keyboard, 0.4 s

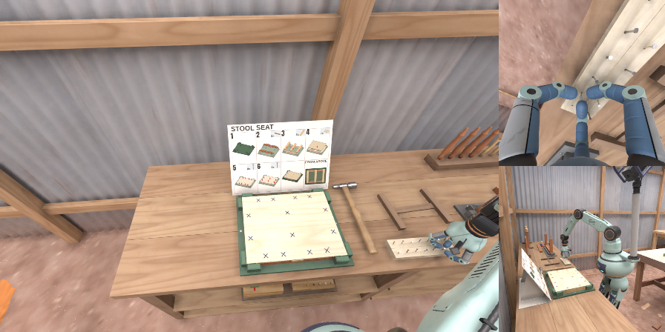R 675 756 291, 0 100 0, -9 0 100, 16, tips 0 -16 133, 14 8 133, -13 8 132. Base. Head -5 48. Camera 1563, 0 74 67, 100 0 0

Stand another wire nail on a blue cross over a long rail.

> f3 x9 thumb 0 5 0 index -5 -3 0 middle 4 -2 1
